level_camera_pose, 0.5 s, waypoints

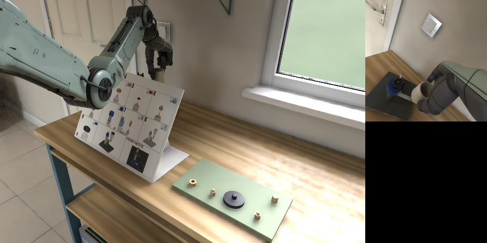R -94 350 1036, 1 100 3, 48 -3 88, 31, tips 18 21 149, 19 88 150, 8 54 84, -13 50 75. Camera 565, 1 49 87, 100 -2 0
R477588509501600503548497588031t500500500i500500500m500500500r500500500

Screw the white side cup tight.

R477587509501600503548497587027t477505500i524496500m500500499
